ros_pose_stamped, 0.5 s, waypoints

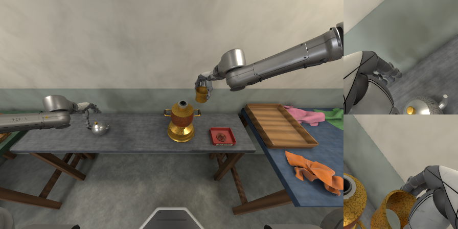R 678 -166 292, 1 0 -100, 90 43 1, 63, tips 12 9 134, 25 88 136, 7 88 135, -12 81 131. L 637 484 130, 0 0 -100, -100 3 0, 104, tips 9 10 133, 25 -111 135, 7 -113 135, -12 -113 132. Base. Head 0 46. Camera 137 1 683, 69 0 -72, 0 -100 0
right_pose: {position: {x: 0.6778, y: -0.1660, z: 0.2923}, orientation: {x: 0.533, y: 0.846, z: 0.002, w: 0.002}}
right_gripper: {position: 0.0627}
right_thumb: {thumb_x: 0.0118, thumb_y: 0.0088, thumb_z: 0.1339}
right_index: {index_x: 0.0254, index_y: 0.0876, index_z: 0.1356}
right_middle: {middle_x: 0.0068, middle_y: 0.0879, middle_z: 0.1352}
right_ring: {ring_x: -0.0116, ring_y: 0.0812, ring_z: 0.1310}
left_pose: {position: {x: 0.6371, y: 0.4836, z: 0.1305}, orientation: {x: 0.697, y: -0.717, z: 0.001, w: 0.001}}
left_gripper: {position: 0.1037}
left_thumb: {thumb_x: 0.0088, thumb_y: 0.0098, thumb_z: 0.1331}
left_index: {index_x: 0.0253, index_y: -0.1108, index_z: 0.1354}
left_middle: {middle_x: 0.0065, middle_y: -0.1126, middle_z: 0.1354}
left_ring: {ring_x: -0.0116, ring_y: -0.1133, ring_z: 0.1315}
base: {forward: 0.0000, left: 0.0000, turn_left: 0.000}
head: {pan: 0.000, tilt: 0.800}

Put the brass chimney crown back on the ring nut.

right_pose: {position: {x: 0.6409, y: -0.0675, z: 0.3240}, orientation: {x: 0.538, y: 0.843, z: 0.000, w: 0.002}}
right_gripper: {position: 0.0487}
right_thumb: {thumb_x: 0.0108, thumb_y: 0.0259, thumb_z: 0.1329}
right_index: {index_x: 0.0241, index_y: 0.0757, index_z: 0.1344}
right_middle: {middle_x: 0.0067, middle_y: 0.0813, middle_z: 0.1340}
right_ring: {ring_x: -0.0115, ring_y: 0.0796, ring_z: 0.1305}
left_pose: {position: {x: 0.6372, y: 0.4843, z: 0.1303}, orientation: {x: 0.698, y: -0.716, z: 0.002, w: 0.001}}
left_thumb: {thumb_x: 0.0086, thumb_y: 0.0091, thumb_z: 0.1332}
left_index: {index_x: 0.0253, index_y: -0.1122, index_z: 0.1358}
left_middle: {middle_x: 0.0064, middle_y: -0.1129, middle_z: 0.1358}
left_ring: {ring_x: -0.0115, ring_y: -0.1135, ring_z: 0.1315}
base: {forward: 0.0001, left: 0.0000, turn_left: 0.000}
